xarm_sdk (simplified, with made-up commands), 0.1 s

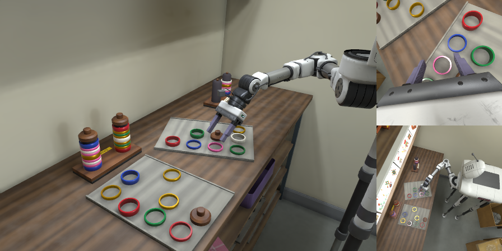R 639 122 72, 25 60 -76, 92 -39 -1, 69. Base. Camera 241 943 588, 48 -74 -47, -83 -55 3
arm.set_servo_cartesian([638.8, 122.4, 71.8, -179.5, -40.2, 67.0])
arm.set_gripper_position(535)
base.move(0.0, 0.0, 0.0)

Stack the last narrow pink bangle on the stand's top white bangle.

arm.set_servo_cartesian([638.6, 122.3, 49.6, -179.5, -40.2, 67.0])
base.move(-0.1, 0.1, 0.0)
